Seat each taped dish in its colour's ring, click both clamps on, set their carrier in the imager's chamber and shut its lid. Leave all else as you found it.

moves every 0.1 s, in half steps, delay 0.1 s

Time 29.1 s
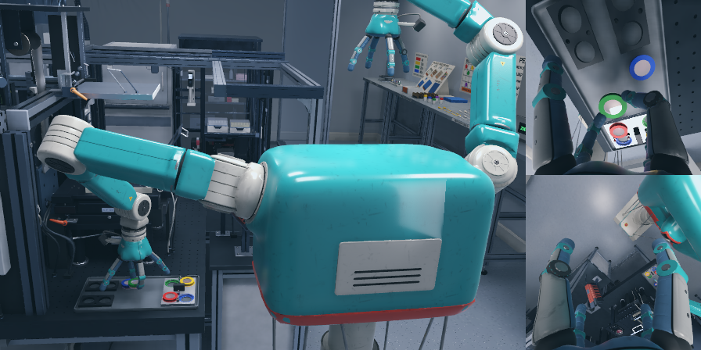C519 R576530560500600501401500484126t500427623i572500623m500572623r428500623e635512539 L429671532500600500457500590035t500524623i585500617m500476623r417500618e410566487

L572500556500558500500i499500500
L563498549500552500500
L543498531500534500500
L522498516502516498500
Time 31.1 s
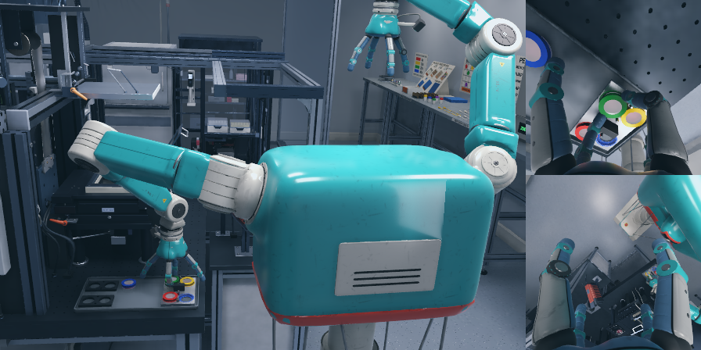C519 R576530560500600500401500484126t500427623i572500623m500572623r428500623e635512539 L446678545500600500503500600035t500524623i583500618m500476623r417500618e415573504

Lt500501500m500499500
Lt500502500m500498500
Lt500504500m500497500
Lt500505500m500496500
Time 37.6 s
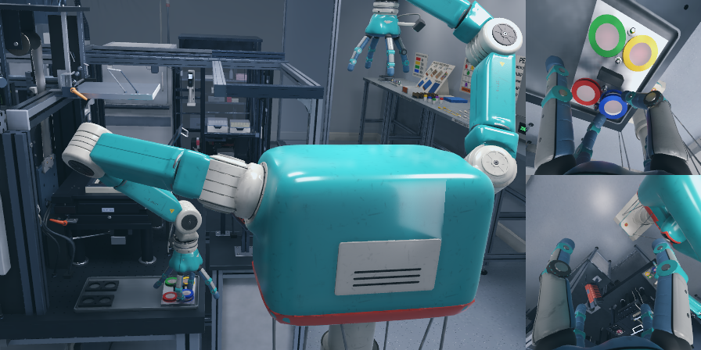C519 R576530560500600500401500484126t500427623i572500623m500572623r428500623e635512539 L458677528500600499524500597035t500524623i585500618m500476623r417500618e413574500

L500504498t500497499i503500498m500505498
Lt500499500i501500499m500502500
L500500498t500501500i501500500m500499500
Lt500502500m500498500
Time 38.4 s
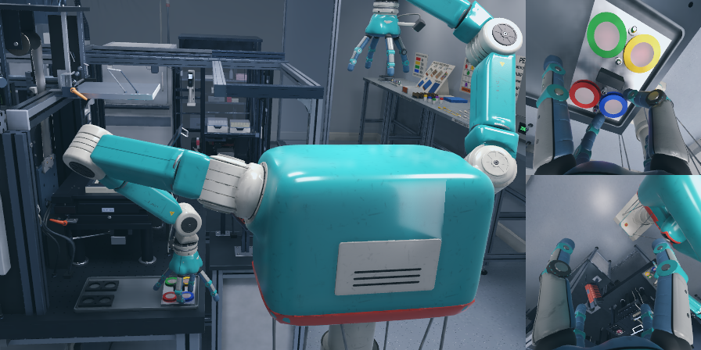C519 R576530560500600500401500484126t500427623i572500623m500572623r428500623e635512539 L458678528500600500524500597043t500528623i586500617m500472623r417500618e413575501

L500494500i504500497r490500493
L500480500t500501500i504500497r493500494
L502464498i504500497r495500496
L502458498i504500496
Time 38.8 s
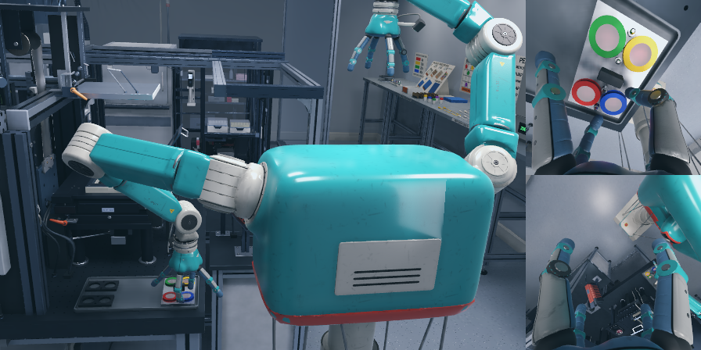C519 R576530560500600500401500484126t500427623i572500623m500572623r428500623e635512539 L458675528500600500524500597048t500530623i592500612m500469623r406500610e413572499

L500460498
L500474500i503500497r499500499
Li502500498
Li504500496
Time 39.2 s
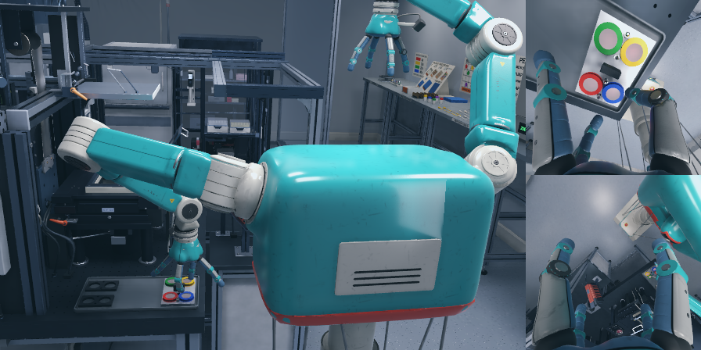C519 R576530560500600500401500484126t500427623i572500623m500572623r428500623e635512539 L458669528500600500524500597048t500531623i592500612m500469623r404500609e412569496

L500498498
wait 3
Lt500502501i503500497m500498501r501500501
Lt500512503i498500501m500488503r506500505
Lt500525503i489500507m500473503r514500510
Lt500535500i484500509m500464500r520500513
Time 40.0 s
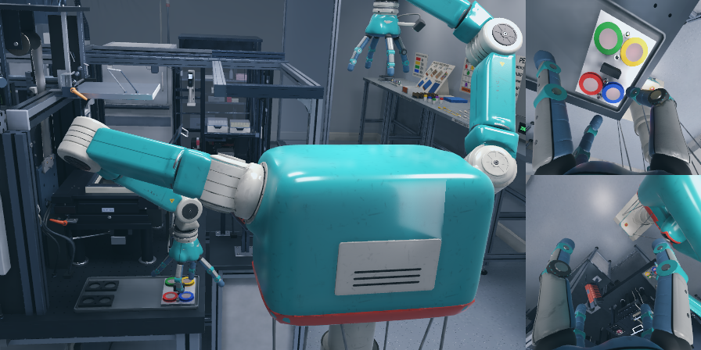C519 R576530560500600500401500484126t500427623i572500623m500572623r428500623e635512539 L458669528500600500524500597062t500538625i589500614m500463625r407500611e412569496

Lt500527498i486500507m500469497r518500510
Lt500518496i492500503m500482496r512500506
Li498500500
Lt500504499i502500498
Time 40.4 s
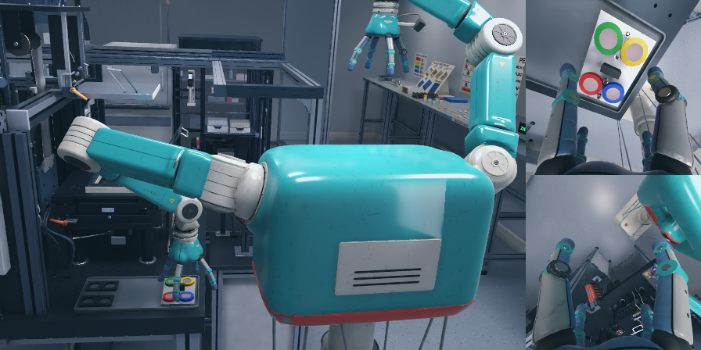C519 R576530560500600500401500484126t500427623i572500623m500572623r428500623e635512539 L458669528500600500524500597126t500570624i570500626m500429624r426500622e412569496

hold
Li504500497
L492498499t500489500i496500497m500508500r509500500
L480498498502504500500t500488500i492500497m500512500r513500500
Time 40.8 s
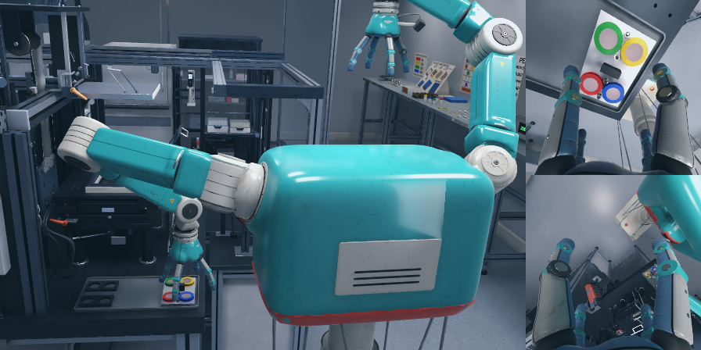C519 R576530560500600500401500484126t500427623i572500623m500572623r428500623e635512539 L458669528500600500524500597126t500572623i569500626m500428623r428500623e412569496

L456498493500510500500t500489500m500511500r512500500
L427500490500516500500t500492499i496500497m500511499r511500499e493480455
L407502488502520500500t500494500i492500499m500511500r512500500
L399502487502522500500t500495500i489500500m500511500r512500500
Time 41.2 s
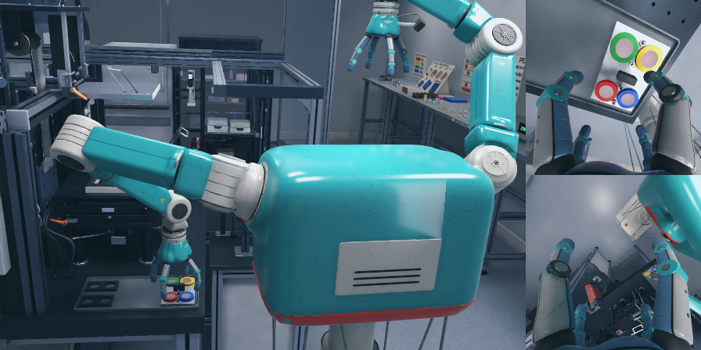C519 R576530560500600500401500484126t500427623i572500623m500572623r428500623e635512539 L449670527500600500531500595105t500559624i560500624m500441623r442500623e411567490

L395502487500522500500t500495500i488500500m500512500r513500500
L395502489500522500500t500493500i489500500m500510500r505500500
L397502489500524502500t500492500i496500500m500505500r505500500
L399502489500524502500t500492500i495500500m500504500r503500500
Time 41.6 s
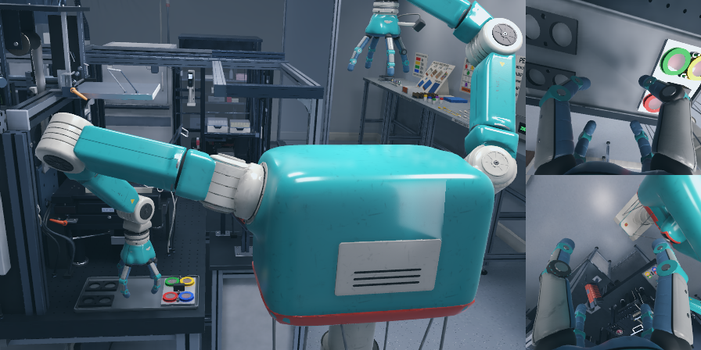C519 R576530560500600500401500484126t500427623i572500623m500572623r428500623e635512539 L426671524500600500546500589084t500552623i547500623m500455623r455500623e410564477

L407500488500520500500t500500499i499500500m500501500r501500500
L423500490502518500500t500500499i491500499m500508499r508500499
L445500492502514500500t500497500i497500500m500501500r501500500
L470498497500508500500t500496500i497500500m500503500r503500500
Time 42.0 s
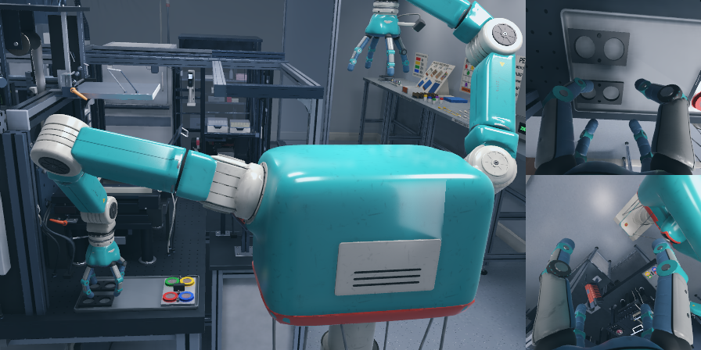C519 R576530560500600500401500484126t500427623i572500623m500572623r428500623e635512539 L404672521500600500560500580074t500547623i541500623m500460623r460500623e409564473

L488498499t500493500i494500499m500505499r506500499
L498498500t500499500i499500500m500499500r501500500
Lt500499500i502500500m500497500r497500500
Lr495500501
